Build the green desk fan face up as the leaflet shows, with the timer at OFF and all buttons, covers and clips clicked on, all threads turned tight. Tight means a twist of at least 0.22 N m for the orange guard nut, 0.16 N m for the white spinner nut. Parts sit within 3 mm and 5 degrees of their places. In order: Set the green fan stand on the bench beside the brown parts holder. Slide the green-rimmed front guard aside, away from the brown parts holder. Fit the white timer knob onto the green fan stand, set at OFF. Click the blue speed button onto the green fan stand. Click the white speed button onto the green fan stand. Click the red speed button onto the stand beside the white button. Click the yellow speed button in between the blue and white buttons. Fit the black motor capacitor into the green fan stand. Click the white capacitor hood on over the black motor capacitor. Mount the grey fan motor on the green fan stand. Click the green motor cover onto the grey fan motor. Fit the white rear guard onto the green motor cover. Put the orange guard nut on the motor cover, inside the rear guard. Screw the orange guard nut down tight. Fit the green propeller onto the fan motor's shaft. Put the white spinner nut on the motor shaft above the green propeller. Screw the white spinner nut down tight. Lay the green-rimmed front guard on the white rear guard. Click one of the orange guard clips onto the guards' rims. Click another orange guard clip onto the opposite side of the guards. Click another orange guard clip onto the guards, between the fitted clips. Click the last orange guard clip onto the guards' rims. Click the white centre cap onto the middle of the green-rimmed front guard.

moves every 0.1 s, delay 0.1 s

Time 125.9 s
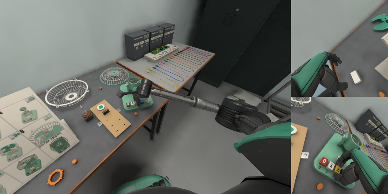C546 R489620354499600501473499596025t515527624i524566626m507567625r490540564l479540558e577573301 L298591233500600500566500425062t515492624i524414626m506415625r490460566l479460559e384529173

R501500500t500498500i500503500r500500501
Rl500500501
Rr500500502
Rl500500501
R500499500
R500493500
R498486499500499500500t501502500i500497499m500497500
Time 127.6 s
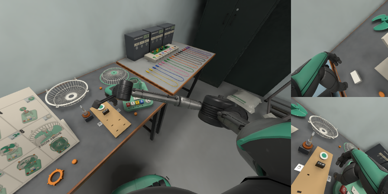C546 R455608342488598515435481574023t515528624i524565625m507566625r490540565l479539559e562574305 L298591233500600500566500425062t515492624i524414626m506415625r490460566l479460559e384529173

R479518492502492503500
R493515497
R500510500
hold
R501500500
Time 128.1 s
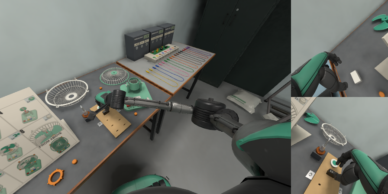C546 R445616338482597516428476565023t515528624i524566626m507566625r490540566l479540559e556577304 L298591233500600500566500425062t515492624i524414626m506415625r490460566l479460559e384529173

hold
hold
R501503500500501500500
R501507500
R500511499
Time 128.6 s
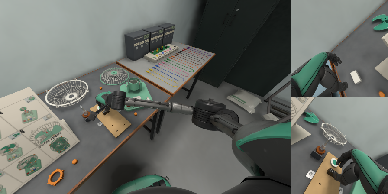C546 R446617338482597517428476565023t515528624i524566626m507566625r490540566l479540559e557577304 L298591233500600500566500425062t515492624i524414626m506415625r490460566l479460559e384529173

R500514499
R500515500
R500514500t500502500i500496500m500497500
R500509500t500504500i500494500m500495500
R501505500i500494499m500495500
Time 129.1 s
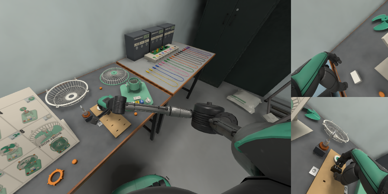C546 R445624338482597516428476566020t515529624i524564626m507564625r490540566l479540559e556579302 L298591233500600500566500425062t515492624i524414626m506415625r490460566l479460559e384529173

Rt500504500i500495499m500495500
Rt500503500i500497500
Rt500501500i500501500
R500499500t500505498i499498499m499498498
R500495500t501511496i499495498m499495497r500500497l500500497
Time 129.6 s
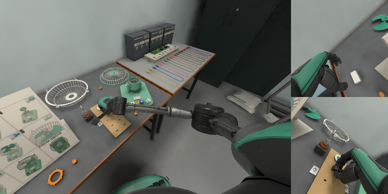C546 R446624338482597516428476566012t515532624i524559625m507559626r490540566l479540559e556580302 L298591233500600500566500425062t515492624i524414626m506415625r490460566l479460559e384529173

R500491500t501516494i499492497m499493496
R500492500t501514495m500493497r500500497l501500497
Rr500500497l501501498
Rt501513496l501501498
Rr500500497l500500498
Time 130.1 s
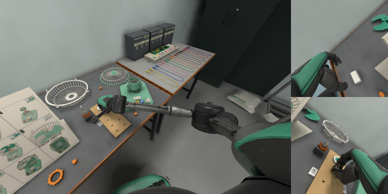C546 R446622338482597517428476566009t516534623i524558625m506558624r490540561l479540555e557579302 L298591233500600500566500425062t515492624i524414626m506415625r490460566l479460559e384529173

R502498501r500500497l500500498
R508489505500503500500
R517481510499506500500r500501498l500501498
R527478516499509499500e517490505
R535481521499512499500e522489504
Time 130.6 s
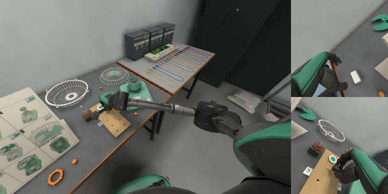C546 R450617341483597517432476570009t516534623i524558625m506558624r490541558l479541552e559578303 L298591233500600500566500425062t515492624i524414626m506415625r490460566l479460559e384529173

R539484524498514499500r499501499l500501499e523491502
R540488524498515500500e522493500
R540490524498515499500
R540491525498515499500i498492498r500501499
R541493525498515500500
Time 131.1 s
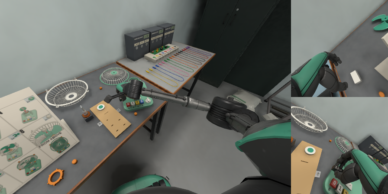C546 R473609354489598517454480587009t516534623i524558625m506558624r490542557l478542551e572573303 L298591233500600500566500425062t515492624i524414626m506415625r490460566l479460559e384529173

R541497524499514500500
R536504522499511499500
R529511518499509499500e512496496
R517514511
R506512504500502500500
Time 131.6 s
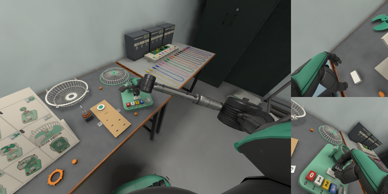C546 R489612364493598517471482594009t515534623i523558625m506558624r490542556l478542551e580571301 L298591233500600500566500425062t515492624i524414626m506415625r490460566l479460559e384529173

R500508500
hold
hold
hold
R499500501499500501500t502524491i498487495m499490496
R498502503498500503500t504534483i497482491m499484492
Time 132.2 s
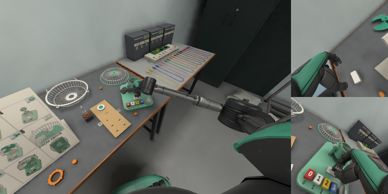C546 R489614365492598517471482594009t515534623i523558625m506558625r490542556l478542551e579572301 L298591233500600500566500425062t515492624i524414626m506415625r490460566l479460559e384529173

R498505503t504535483i497481491r500501500
R499509501t504536482i496480491m498482491
R500511499t504535482i495482492
R501511499t505532485i496485493m496484492
R500506500t505527488i500485494m498487494r500500499
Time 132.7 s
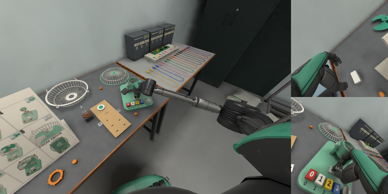C546 R489619365490598515472482594008t514535623i520557625m506557625r490543556l478542551e579574300 L298591233500600500566500425062t515492624i524414626m506415625r490460566l479460559e384529173

R500503500t504525490i500486495m499488495
Rt503523491i498488495m500489495
Rt502520493i498489496m500491496
Rt502517495i499491497m500492497
R500503500t502516494m500493497
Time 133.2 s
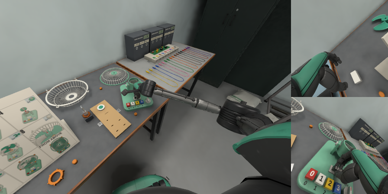C546 R489619365490598516472482594008t515534624i523557625m506557625r490543556l478542551e579574300 L298591233500600500566500425062t515492624i524414626m506415625r490460566l479460559e384529173

R500505500t502516495
R501508500t502515495i499492497m499494498
R502511500t502520493i498489496m499492497
R502514500t502523491i498488495m499490496
R502517500t502524491
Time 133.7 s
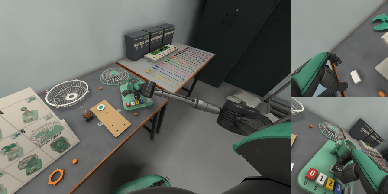C546 R488620366490598516472481594008t515534624i523557625m506557625r490543556l478542551e579574300 L298591233500600500566500425062t515492624i524414626m506415625r490460566l479460559e384530173

R503520501t503525490i498487494m500489495
R503521500t503527489i497486494m499486493
R503521499t503528487i497484493m499484492
R503519500t504531485i496481493m498482491
R502511499t504533483i496480492m499480490
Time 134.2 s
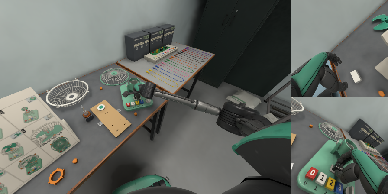C546 R488621367489598517472480594007t515537622i524560625m505560625r490543556l478542551e579575300 L298591233500600501566500425062t515492624i524414626m506415625r490460566l479460559e384530174

R500503499i496479491
R501502500
R502502499t507533483
R502502499
Rt506532483m504480489
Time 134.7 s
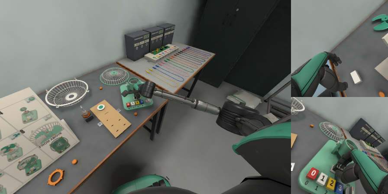C546 R488621365490598516471482594007t513538623i521560626m501560626r490543556l478542551e579575299 L298591233500600500566500425062t515492624i524414626m506415625r490460566l479460559e384529173

Rt506528487i500482493m504482491
Rt504521492i501486495m502486493l500500499
R501501499t502513496i500489497m500489495
R501499499t501509497i499492497m502491496
R500498499t501507498i499493498m500492497
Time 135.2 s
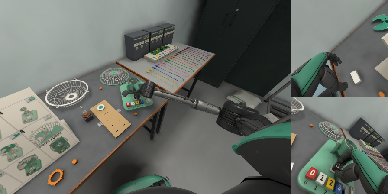C546 R489621366490598516472482594008t516537623i524560626m506560626r490543555l478542550e579575299 L298591233500600500566500425062t515492624i524414626m506415625r490460566l479460559e384529173

R500497499t501505499i499494498m499493497e501496503
R500495499t501504499i500495499m500494497r500500501l501500501
Rt501503499i500496499m500495497
Rt501503499m500495498r500499502l501499502
Rt501502499i499497499m500496498r500499502l500499502
Rr500499503l500499503
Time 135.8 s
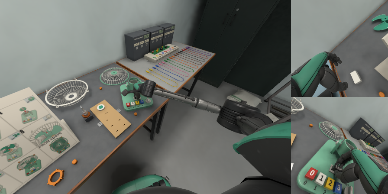C546 R489620365491598515472483594011t516534624i524560626m506560626r490542558l478541552e579574300 L298591233500600500566500425062t515492624i524414626m506415625r490460566l479460559e384529172

Rt500502500i499498500m500497499r500500502l500499501 L500502499
Rt500501500i500499500m500499500r500500499l500500499 L500511499502500498500
Rt500499500i501500500m500501500 L500522499504501496500
Ri500501500m500501500 L499532498505501494500
R500497499t500498500i500502500m500502500 L499538499506500493500
R500491499t500497500i500503499m500502499 L499537499506500493500
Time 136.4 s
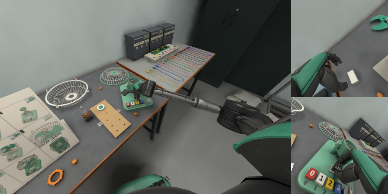C546 R489619365490598515472483594013t516533624i525562627m507562627r490542558l478541552e579574300 L298599233505600505565500424062t515492624i524414626m506415625r490460566l479460559e382532175

R501483500t500498500i500501499 L499532499505500495500
R504472499499497499500t500493500i500507499m500507499r500500502l501500502 L499524499503500497500
R509463497498493499500t499488501i499512500m500512500r500500504l500500503 L500517499
R515455495498490498500t499483501i499515500m500515500r500499503l500499503 L501508500
R519452494497487498500t499482500i500516500m500516500r500500502 L501502500
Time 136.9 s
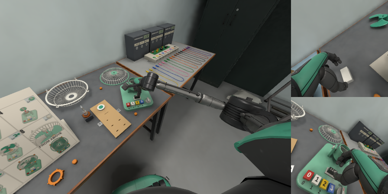C546 R491606364490599513466484593034t515523625i524573626m507572626r490541560l478541554e584567301 L298615233514598512565500424062t515492624i524414626m506415625r490460566l479460559e379537183

R521451493497486497500t500488500r500500502l500500502
R521451493497485497500i500505500l500500502e521470500
R521452493496484497500r500500502
R522452493496484496500r500500502l500500502
R523453492497484496500
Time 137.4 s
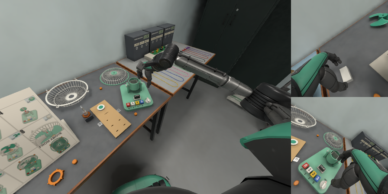C546 R501584361493599507445490583062t515508625i524585626m507585626r490541563l478540557e593556301 L298615233514598512565500424062t515492624i524414626m506415625r490460566l479460559e379537183

R523452492497485496500r500500502l501500501
R522452493497486497500r500499502l501499501
R522453493498487497500 L500500500
R519460494498490497500
R515468495499493498500
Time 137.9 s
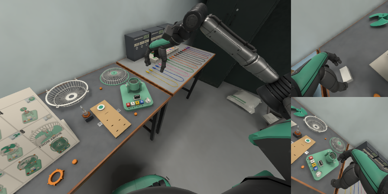C546 R513557356499600502424498564062t515508625i524585626m507586626r490540566l479539559e598545301 L298615233514598512565500424062t515492624i524414626m506415625r490460566l479460559e378537183

R508482497499496499500
R504493499
hold
hold
hold
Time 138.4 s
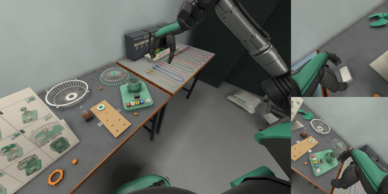C546 R517551355500600500421500561062t515508625i524585626m507586626r490540566l479539559e598543301 L298615233514598512565500424062t515492624i524414626m506415625r490460566l479460559e379537183

hold
R500501500
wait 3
L501504501
L502509502500501501500
L502513502
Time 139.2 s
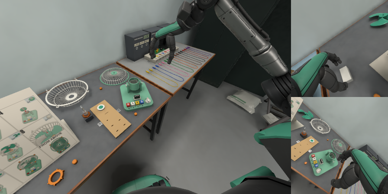C546 R516551355500600500421500561062t515508625i524585626m507586626r490540566l479539559e598543301 L298616233514598512565500424062t515492624i524414626m506415625r490460566l479460559e378537183

L501514501
L500514500
L500514500t500496500i500501500m500503500l500501500
L500509500t500494500i500507500m500508500
L500504500t500494500i500510500m500510500
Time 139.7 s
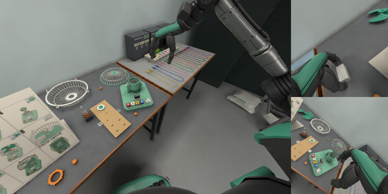C546 R516551355500600500421500561062t515508625i524585626m507586626r490540566l479539559e598543301 L298624234513598511565500424059t515490624i524415626m506416625r490460566l479461559e377538188

Lt500495500i500505500m500505500
Lt500501500i500505500m500499500
Lt501492499i499504499m500503499r500500499
Lt501483498i499508499m500508498r500500497l500499498
Lt502475496i499510498m500511497l501500497
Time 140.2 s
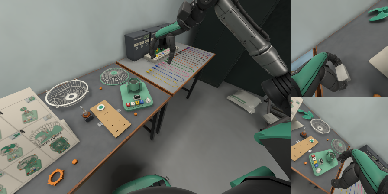C546 R516551355500600500421500561062t515508625i524585626m507586626r490540566l479539559e598543301 L298624234513599512565500424049t515486624i524423626m506422625r490460566l479461559e377539188

L500499500i499511498r500500497l501500497
L500495500t502476495i499513497m499512497r500500497l501499497
L500491500i499513498r500500497l500500498
L500493500r500500497l500500498
Lt501476495r500500497l500500498
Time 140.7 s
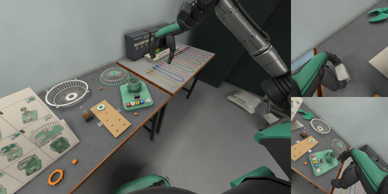C546 R516551355500600500421500561062t515508625i524585626m507586626r490540566l479539559e598543301 L298622234513599512565501424047t515485624i524423625m506423625r490460561l479460555e377538186

L500499500
R500500501
Lr500499498l500499498
hold
hold
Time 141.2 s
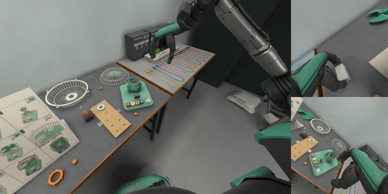C546 R516551356500600500421500561062t515508625i524585626m507586626r490540566l479539559e598543301 L298622234513599512565500424047t515485624i524423625m506423625r491460557l478459551e377538186

Lr499499499l500499499
L501500499
hold
Lr500498500
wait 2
L501482501500499499500
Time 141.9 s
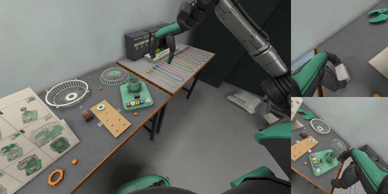C546 R516551356500600500421500561062t515508625i524585626m507586626r490540566l479539559e598543301 L298622233513599512565500424047t515485624i524423625m506423625r490457556l478459551e377538186

L501462501500497499500
L501448500500496500500
L502444501500496500500
L503443502500495500500
L504443504500495500500
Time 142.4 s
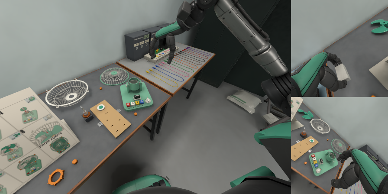C546 R516551356500600500421500561062t515508625i524585626m507586626r490540566l479539559e597543301 L299600234512598512569500428047t515485624i524423625m506423625r490457556l478459551e381534177

L506444505500495500500
L509444507500495500500
L511445508500494500500e507490491
L514446511500494499500
L518448514501494499500
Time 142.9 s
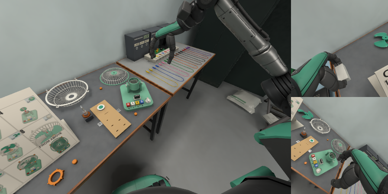C546 R516551356500600500421500561062t515508625i524585626m507586626r490540566l479539559e598543301 L303571237511599513576500435047t515485624i524423625m506423625r490457556l478459551e386526170

L522451517501494499500
L528458522500494500500
L533465526500494500500
L538476530500494499500
L542485533500494499500
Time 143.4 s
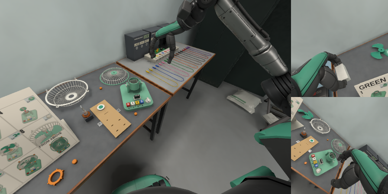C546 R516551356500600500421500561062t515508625i524585626m507586626r490540566l479539559e597543301 L319548249509599515584500445047t515485624i524423625m506423625r490457556l478459551e390519167

L544494535500495499500
L545498535500495500500e497498504
L545500535500495499500
L544499534501496499500
L538500530500497499500
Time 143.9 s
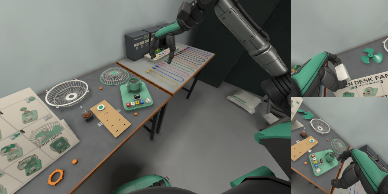C546 R516551356500600500421500561062t515508625i524585626m507586626r490540566l479539559e598543301 L342546268508599515588500453047t515485624i524423625m506423625r490457556l478459551e388518170

L530500524500497500500
L517500514
L507500505
R500499499
hold
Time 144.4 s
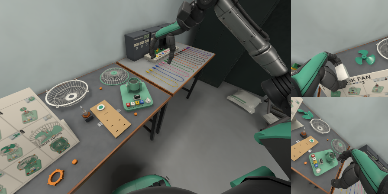C546 R516551356500600500421500561062t515508625i524585626m507586626r490540566l479539559e598543301 L351546274507599515590500455047t515485624i524423625m506423625r490457556l478459551e385518173

hold
B500493500
B501481500
B501468500
B501458500
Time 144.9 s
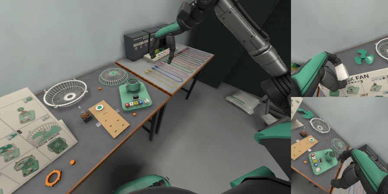C546 R517551356501600501421500561062t515508625i524585626m507586626r490540566l479539559e599543302 L351547274508598516589500455047t515485624i524423625m506423625r490457556l478459551e387518174

B501450500
B502445500
B502446500
B501451500
B501459500
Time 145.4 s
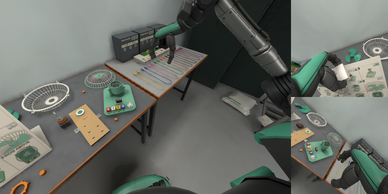C546 R516551355500600500421500561062t515508625i524585626m507586626r490540566l479539559e594543300 L351546274507599516589500455047t515485624i524423625m506423625r490457556l478459551e382518172

L497501498 B501469500
B501482500
hold
hold
hold
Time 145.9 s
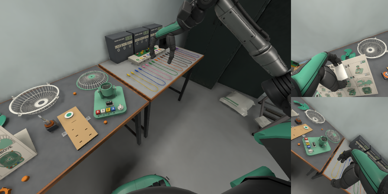C546 R516551356500600500421500561062t515508625i524585626m507586626r490540566l479539559e597543301 L351546274507599515589500455047t515485624i524423625m506423625r490457556l478459551e385518173

hold
hold
hold
hold
hold
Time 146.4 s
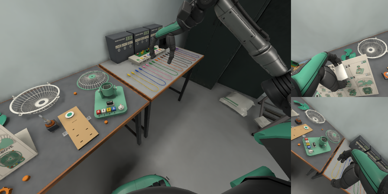C546 R516551356500600500421500561062t515508625i524585626m507586626r490540566l479539559e597543301 L351546274507599516589500455047t515485624i524423625m506423625r490457556l478459551e385518173

hold
hold
L514506510
L527514521
L536520529
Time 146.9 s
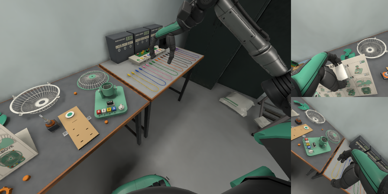C546 R516551356500600500421500561062t515508625i524585626m507586626r490540566l479539559e598543301 L356549278507598516589500455047t515485624i524423625m506423625r490457556l478459551e384519176

L539522531
L541523533
L541523533
L541523532
L542523532
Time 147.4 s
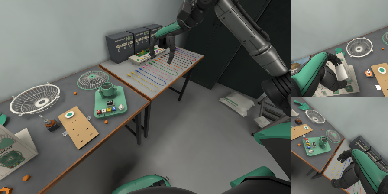C546 R516551356500600500421500561062t515508625i524585626m507586626r490540566l479539559e598543301 L377561295507598516589500455047t515485624i524423625m506423625r490457556l478459551e375530194

L542523533
L542523533500499500500
L541523532500495500500e505535560
L542523532500490500500e512532563
L542523532500487500500e520530565
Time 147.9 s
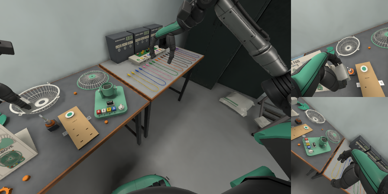C546 R517551355500600500421500561062t515508625i524585626m507586626r490540566l479539559e598543301 L396571310507598516592500460047t515485624i524423625m506423625r490457556l478459551e374546217

L543523533500486500500e526525563
L543524533500485500500e526507559
L543524532500484500500e525486557
L541523531500483500500e527476554
L540524531500482500500e534480552
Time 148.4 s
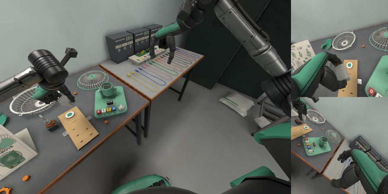C546 R517551356500600500421500561062t515508625i524585626m507586626r490540566l479539559e598543301 L418584327502599517599500486047t515485624i524423625m506423625r490457556l478459551e386552249

L540524532500483500500e542488548
L541525531500484500500e548496543
L541526531501485500500e552497538
L539528530501485500500e555502532
L535529527501487500500e555508525
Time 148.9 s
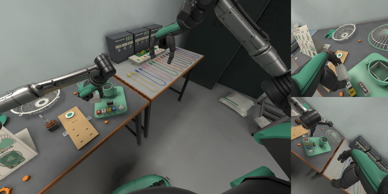C546 R516551356500600500421500561062t515508625i524585626m507586626r490540566l479539559e598543301 L439598344496599517599501516047t515485624i524423625m506423625r490457556l478459551e408547273

L529530521500491499500
L517524512500495499500
L505516504
L499507500
hold
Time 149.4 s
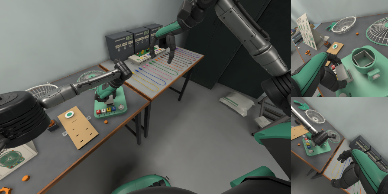C546 R516551355500600500421500561062t515508625i524585626m507586626r490540566l479539559e597543301 L448609351495599516596500528047t515485624i524423625m506423625r490457556l478459551e429551281

hold
hold
L500500503501500500500t502471493i498515497m500514497
L500501505t504459487i497522495m500520494l500500501
L500508504t504458486m500521494
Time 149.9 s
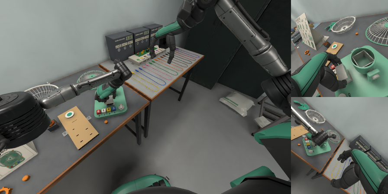C546 R517551355500600500421500561062t515508625i524585626m507586626r490540566l479539559e598543301 L448609352495598517596500528046t515484624i524423625m507423625r490457556l478459551e429551281

L500515502i498523495
L500519500t503462488i498521495m499520494r500500499
L500518500t502468491i498518496m499517495l500500499
L501512499t501476495i499514498m499513497r500499499
Lt501482497i499510499m500510498
